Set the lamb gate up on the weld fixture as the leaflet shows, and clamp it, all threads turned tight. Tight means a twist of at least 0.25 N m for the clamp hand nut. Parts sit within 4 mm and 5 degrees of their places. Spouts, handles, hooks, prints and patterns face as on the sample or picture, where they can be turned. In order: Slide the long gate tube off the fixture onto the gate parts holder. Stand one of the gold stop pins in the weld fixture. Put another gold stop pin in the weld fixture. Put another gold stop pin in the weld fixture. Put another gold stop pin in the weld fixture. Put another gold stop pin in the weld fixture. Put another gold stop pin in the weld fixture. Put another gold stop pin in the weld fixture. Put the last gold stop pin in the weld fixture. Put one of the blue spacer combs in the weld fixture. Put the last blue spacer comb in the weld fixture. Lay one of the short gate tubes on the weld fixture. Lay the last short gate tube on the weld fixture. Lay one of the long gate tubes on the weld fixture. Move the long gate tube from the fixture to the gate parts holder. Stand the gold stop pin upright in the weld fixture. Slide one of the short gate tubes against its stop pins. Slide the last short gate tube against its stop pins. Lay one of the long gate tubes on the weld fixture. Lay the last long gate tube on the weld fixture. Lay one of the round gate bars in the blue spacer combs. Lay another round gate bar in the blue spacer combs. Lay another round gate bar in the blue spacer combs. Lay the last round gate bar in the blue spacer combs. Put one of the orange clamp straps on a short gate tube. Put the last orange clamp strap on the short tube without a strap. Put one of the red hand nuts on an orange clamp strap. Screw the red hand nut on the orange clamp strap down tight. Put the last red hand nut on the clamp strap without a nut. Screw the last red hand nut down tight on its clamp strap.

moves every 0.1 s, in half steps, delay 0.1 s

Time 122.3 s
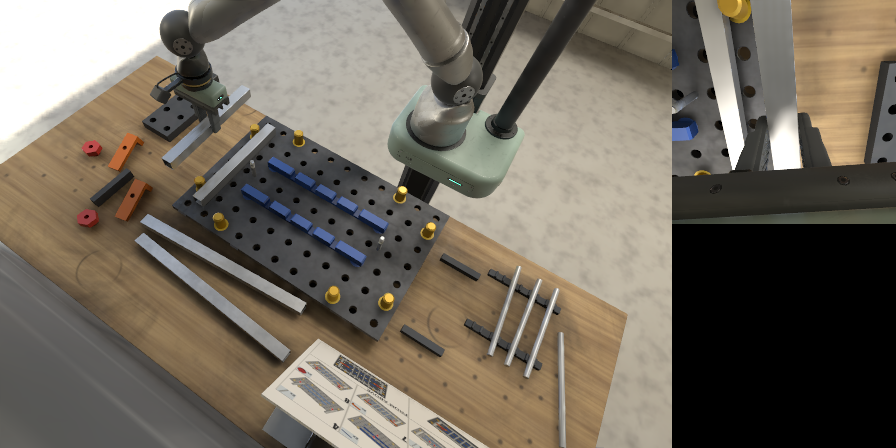C560 R444666406500600500414500551025e524569423

R589498443
R587498442
R585498442
R587498442
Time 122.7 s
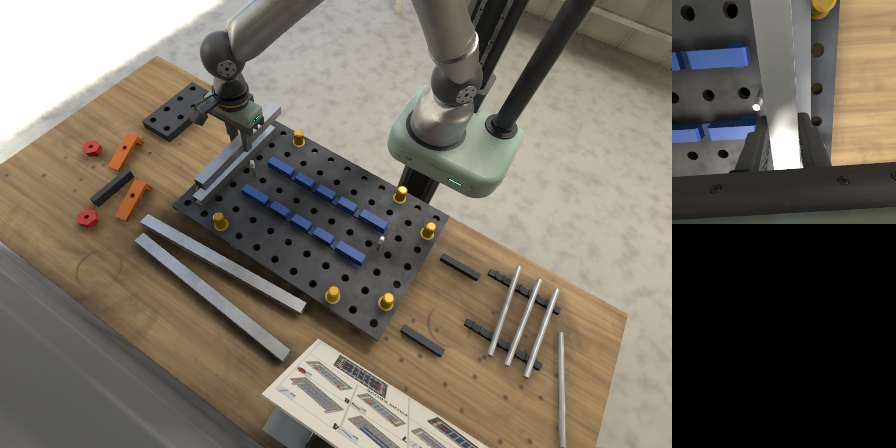C560 R463666393499600500414500552025e537562420

R587498442
R587498442500502498500
R587498444
R587498442
